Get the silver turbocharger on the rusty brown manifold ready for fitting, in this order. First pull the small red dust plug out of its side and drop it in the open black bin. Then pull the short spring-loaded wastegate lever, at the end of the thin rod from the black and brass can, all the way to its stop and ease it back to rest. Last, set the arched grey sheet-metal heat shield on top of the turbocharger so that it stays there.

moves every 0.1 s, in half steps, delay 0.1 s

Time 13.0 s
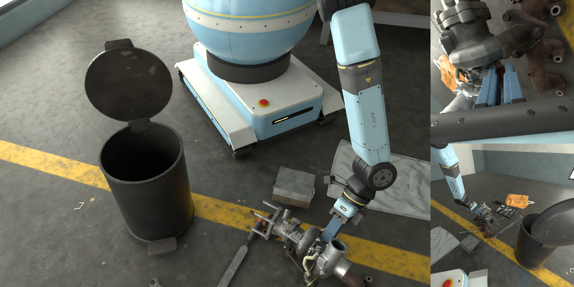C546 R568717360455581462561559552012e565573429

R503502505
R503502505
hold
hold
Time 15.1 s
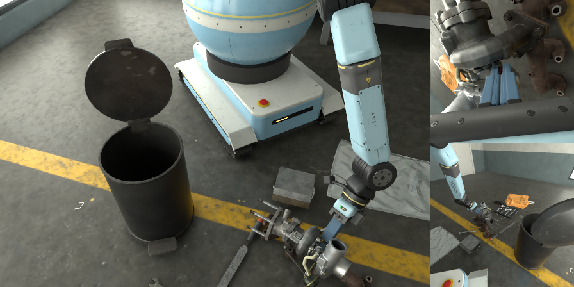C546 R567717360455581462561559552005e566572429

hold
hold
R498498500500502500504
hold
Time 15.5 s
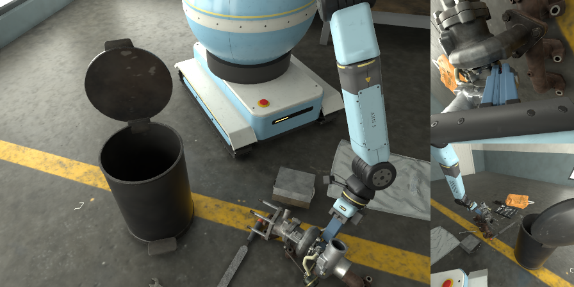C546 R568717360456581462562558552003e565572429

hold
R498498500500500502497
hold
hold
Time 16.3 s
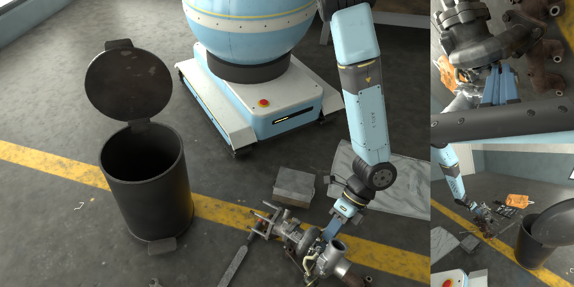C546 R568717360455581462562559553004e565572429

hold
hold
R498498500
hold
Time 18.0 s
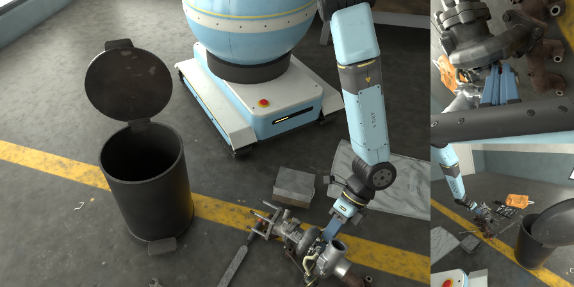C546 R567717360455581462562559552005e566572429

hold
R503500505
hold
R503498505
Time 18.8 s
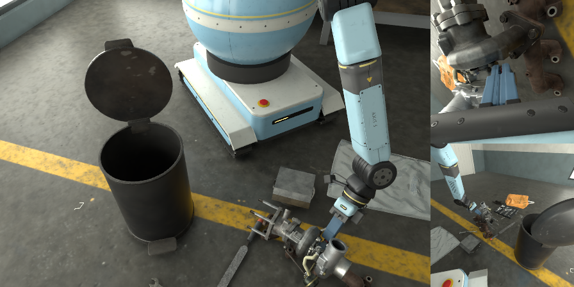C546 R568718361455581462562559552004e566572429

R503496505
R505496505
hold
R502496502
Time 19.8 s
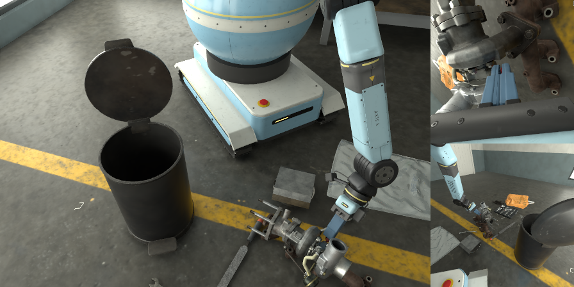C546 R570716363456581462562559552004e567570428

R518416517e498408459
R513406518502500500500e492398460
R503404523504498499500e485394463
R478408523507492497500e467390467
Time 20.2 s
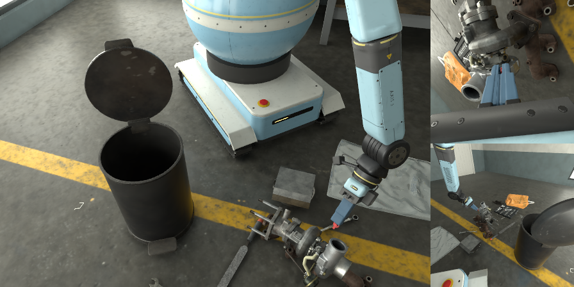C546 R573700366456581461562559553004e567551419

R450418525511488494500
R423434527518484491500
R407448526520480489500
R397458525520478489500
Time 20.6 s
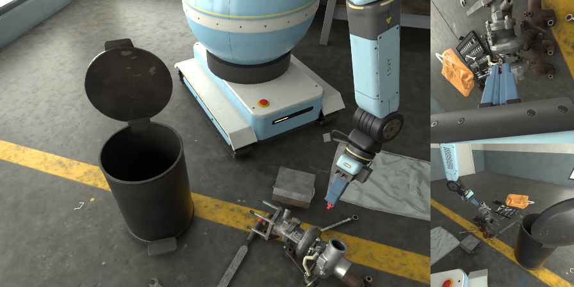C546 R564684371462585464559552562004e556528413

R397460525520478489500
R397460527520478489500
R397460527520478489500
R397460527520478489500
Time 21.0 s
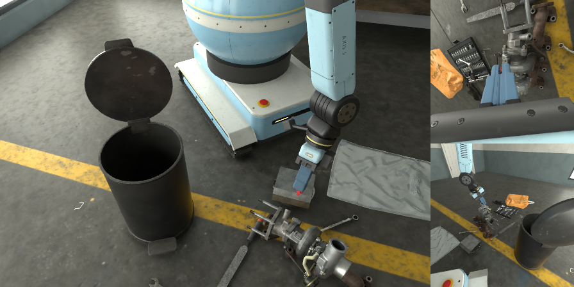C546 R543676376475592471551538577004e537514412

R399460525520478487500
R397462527520478489500
R395464529520478489500
R394470531518480491500
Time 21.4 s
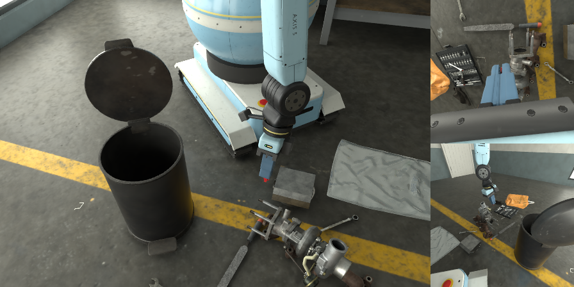C546 R522668381486597482540522589004e524502415

R394474533515484492500
R394480535513486492500
R394484535511486492500e460498510
R391490536511488494500e447506514
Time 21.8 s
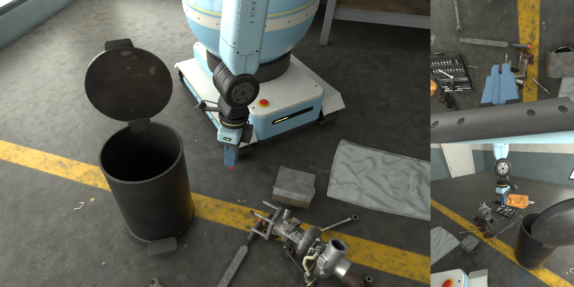C546 R500663388495600492529510595004e520497416

R391496538509490495500e443512516
R393502539507492497500e438518519
R395508541504494499500e434522522
R395512541e429526526
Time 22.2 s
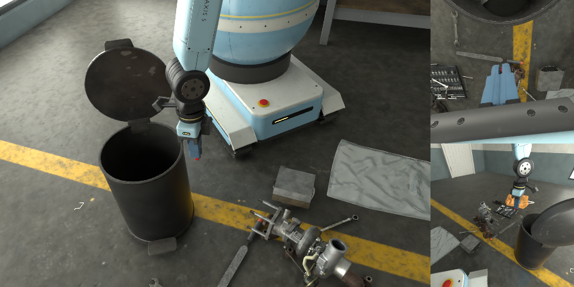C546 R475663397499600498522502598004e505500420

R397516541502498498500e429530528
R406516536e435530529
R420516533e446528526
R442512524e461522520
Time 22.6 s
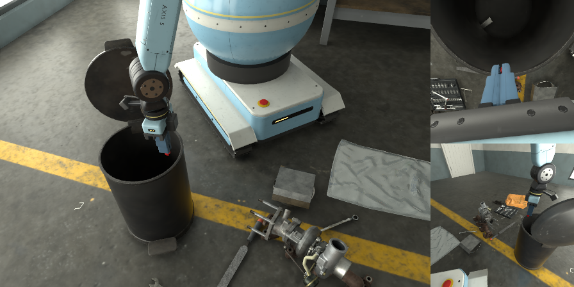C546 R456666404500600500520500598004e494505425

R461508516e474514514
R480504509
hold
hold
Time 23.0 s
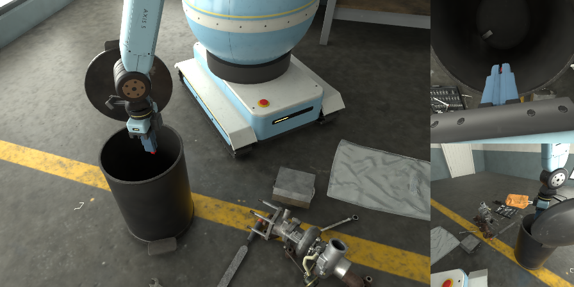C546 R447669408500600500520500598004e488508428

hold
R500496500500500500525
hold
hold
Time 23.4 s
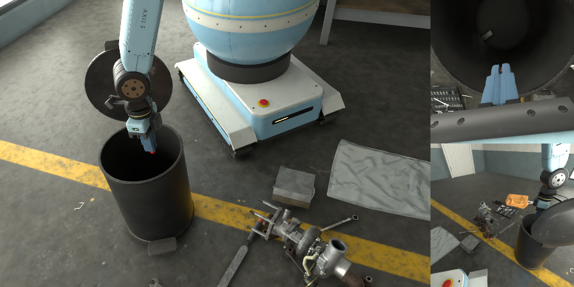C546 R447668408500600500520500598004e488508428

hold
hold
hold
hold
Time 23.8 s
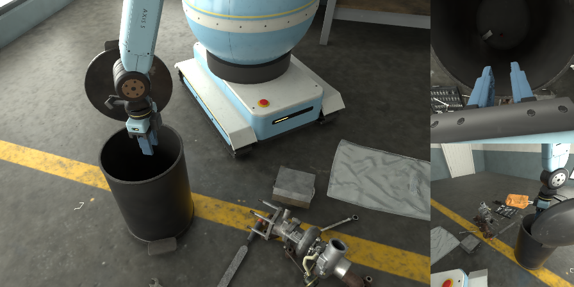C546 R447668408500600500520500598029e488508428

hold
hold
hold
R522496491500498500500
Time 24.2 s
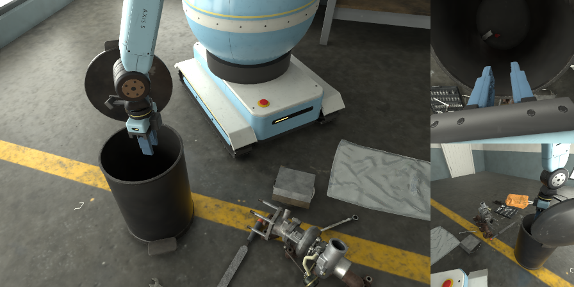C546 R447668408500600500520500598029e488508428

R545492482498496500500
R571490470496492499500
R586488464496490499500
R599488458496490499500
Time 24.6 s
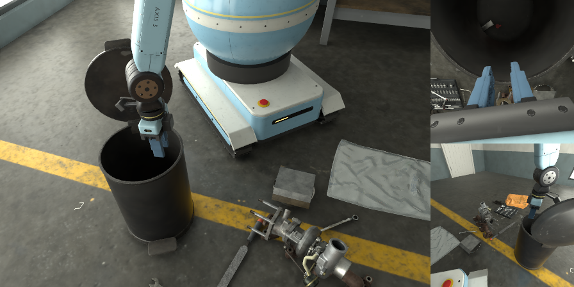C546 R460667402500600498515502599029e494505425

R604488457496488497500e550480479
R604492453496486497500e548488479
R604498451496484497500e552494479
R603504449494484497500
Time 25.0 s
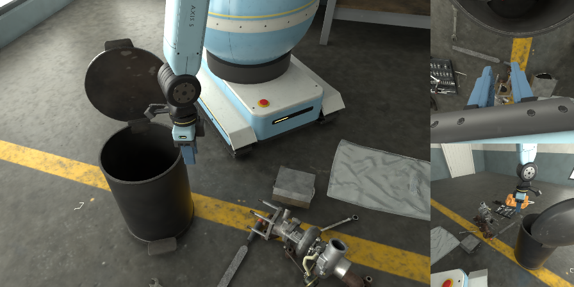C546 R482666392502600495506505600029e505502420

R599508446494482497500
R598514442494480497500
R596522440492478497500
R592530441493478495500
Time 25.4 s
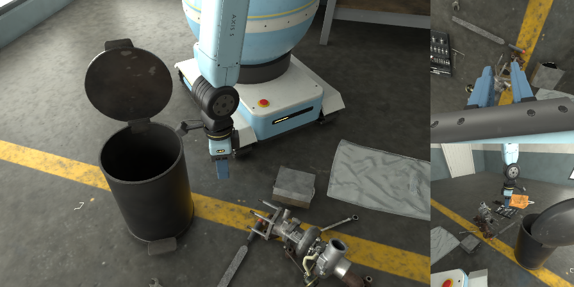C546 R500669382505600492494508599029e514504417

R588534436493476495500e538548490
R587538434490474497500
R582542436490476497500
R578548441492478497500
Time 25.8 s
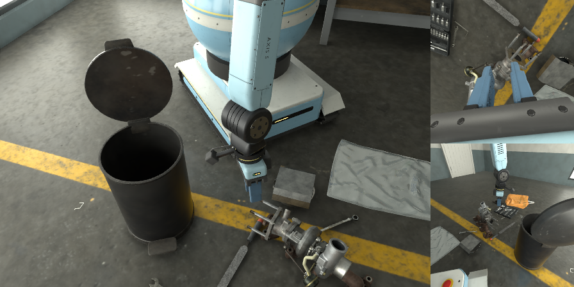C546 R519677369509599488476514596029e524513414

R569554448492480497500
R553562457494484497500
R540568465496490497500
R528572476496494499500
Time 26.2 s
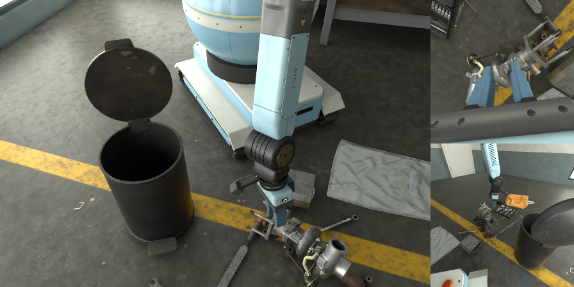C546 R533691358513598486464518591029e536534414

R517570484e515590520
R510556489
R505540493
R503520496
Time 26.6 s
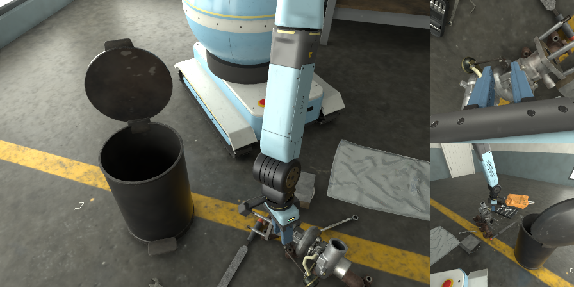C546 R536703355514598485463519591029e539547417

hold
hold
hold
R502510498500494500497
R506522499500490500500
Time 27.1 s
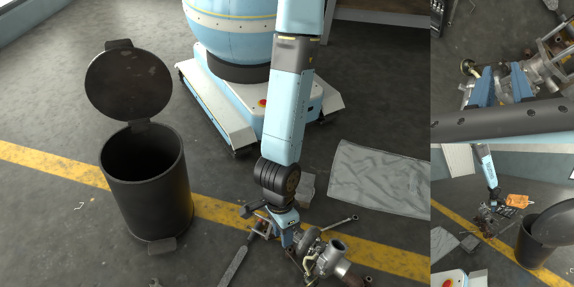C546 R536705355513598485463519591029e540551419

R508526499500492500500
R507522497
R505518497
R502516498
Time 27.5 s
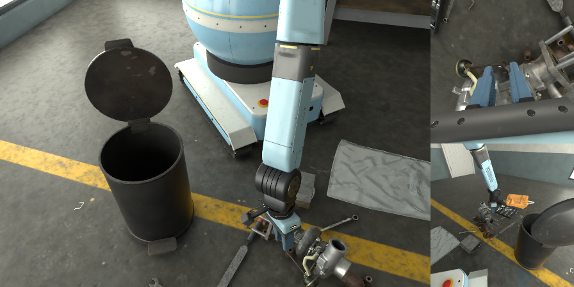C546 R537710354514598486458519589026e542559421

R500508498
hold
hold
hold
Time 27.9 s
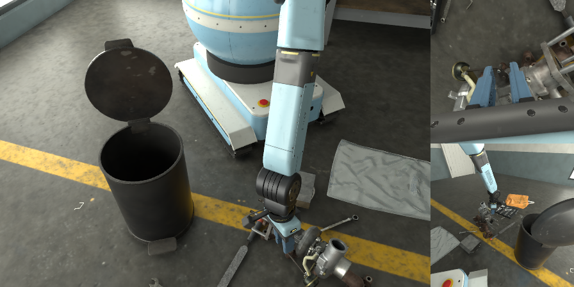C546 R538713354514598485458519589026e542563423

hold
R500496500500500500475
hold
hold
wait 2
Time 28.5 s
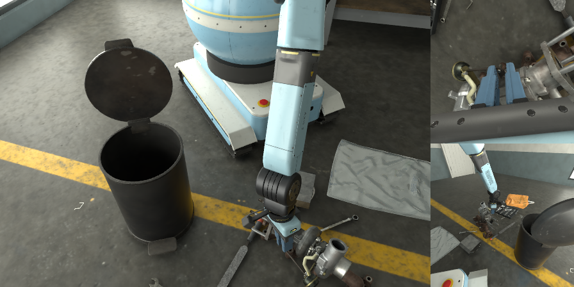C546 R538713354514598486458519589015e542563423

hold
hold
hold
R498502502
R497510504
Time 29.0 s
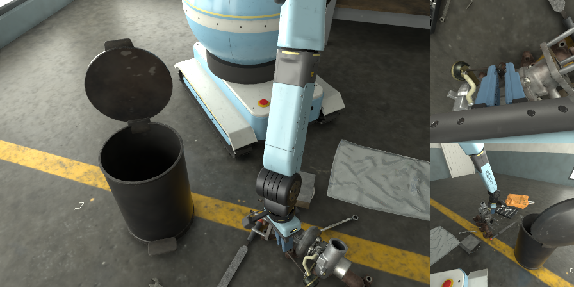C546 R538713354514598486457519588015e542563423

R495516507498506500500
R492520511500508500500
R489526517500512500500
R489530521502516502500
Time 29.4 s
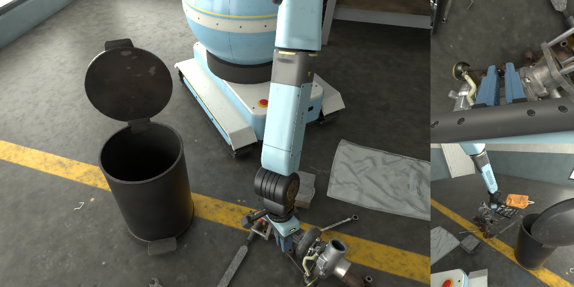C546 R537713354515598484459521589014e541563423

R488534527502520502500
R487536530503518505500
R487536532505514505500
hold
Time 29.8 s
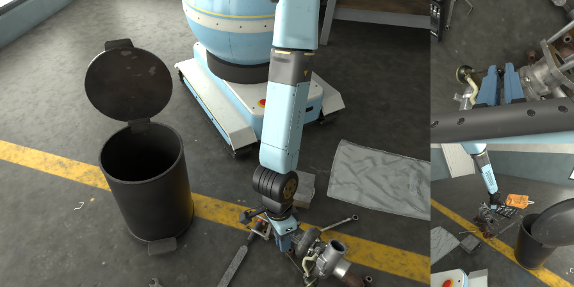C546 R537713354515597481469522593013e540562423

hold
R490538529
hold
hold
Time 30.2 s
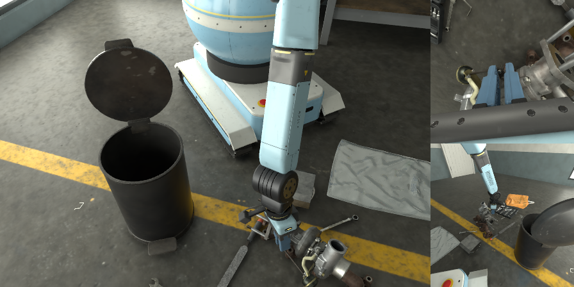C546 R536713354515597482470522593013e540562423

R489538531505510505500
R487538534505514505500
R486538536505518505500
R484540538507518507500
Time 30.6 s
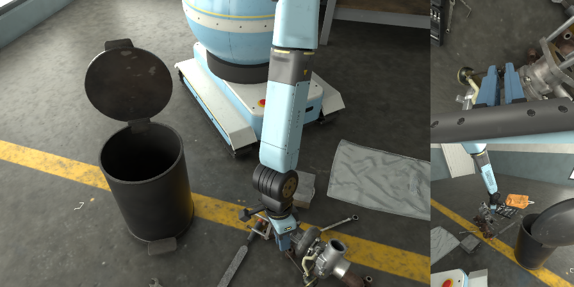C546 R536713355515597480475523594014e540561423

R484540538507518507500
R488540541507516505500e514528512
R490540543507512505500e510530512
R490540541509506505500
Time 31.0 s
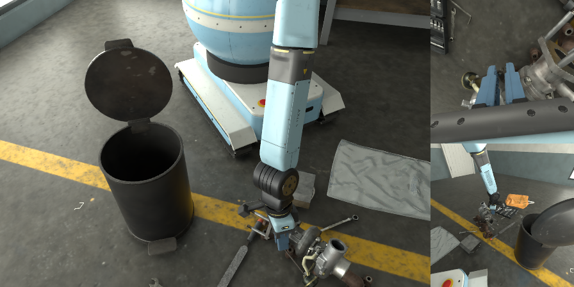C546 R536713355512597478485524596015e540560422

R490540541
hold
hold
R490542543
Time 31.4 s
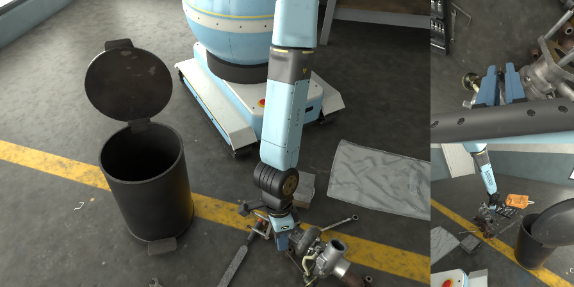C546 R536713355512597478486524596015e539560422

R491542545509504505500
R491544549509506505500
R490546551
R490548553512504504500
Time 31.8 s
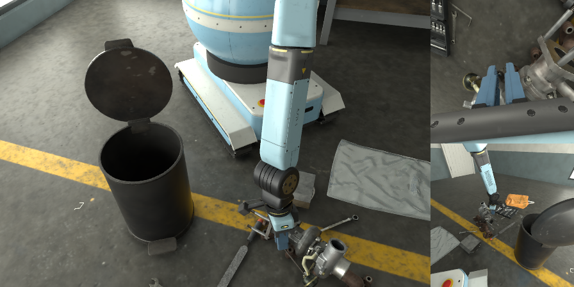C546 R535713355511596476488525596015e538559422

R492548553
R492550555513504506500
R492550553513502506500
hold
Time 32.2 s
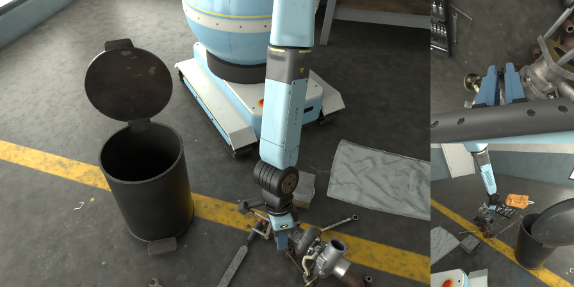C546 R535713355511596476490525596014e538559422

hold
hold
R492548555
R491548557513502506500
